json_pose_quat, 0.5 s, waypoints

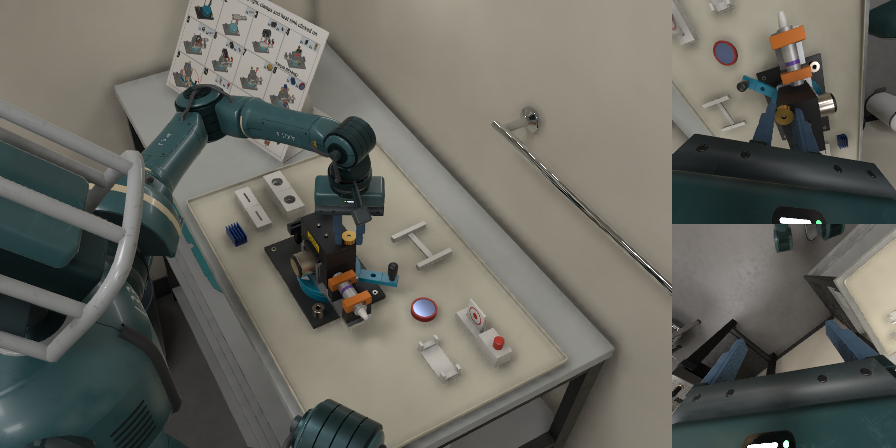R 371 -189 1167, 0 0 -100, 0 100 0, 110. L 374 381 1014, 0 0 -100, -100 0 0, 24. Base. Camera 376 -473 1935, -2 69 -72, 100 3 0
{"right": {"position": [0.371, -0.189, 1.167], "rotation": [0.000, 0.000, 1.000, 0.000], "gripper": 0.110}, "left": {"position": [0.374, 0.381, 1.014], "rotation": [0.002, -0.707, 0.707, -0.001], "gripper": 0.024}, "base": [0.000, 0.000, 0.000]}

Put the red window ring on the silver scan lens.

{"right": {"position": [0.371, -0.189, 1.168]}, "left": {"position": [0.374, 0.380, 1.022], "rotation": [0.002, -0.705, 0.710, -0.001], "gripper": 0.035}}
